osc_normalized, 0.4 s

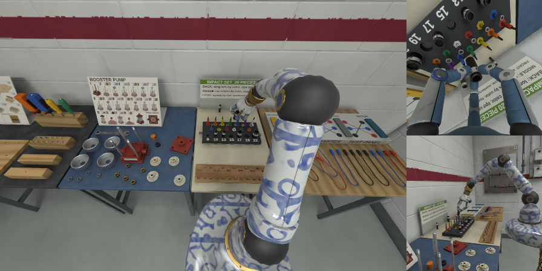R 631 -16 171, 42 18 -89, 79 41 46, 17, tips 0 -15 145, 15 8 146, -16 9 146. Base. Camera 16 153 726, 63 2 -78, 3 -100 0

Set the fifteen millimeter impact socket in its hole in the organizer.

[-0.259, 0.079, -0.399, -0.034, 0.032, 0.275, 0.97, 0.000, 0.000, 0.000, -0.007, 0.007, 0.000, 0.000, 0.000, 0.000, 0.000, 0.000, 0.000]
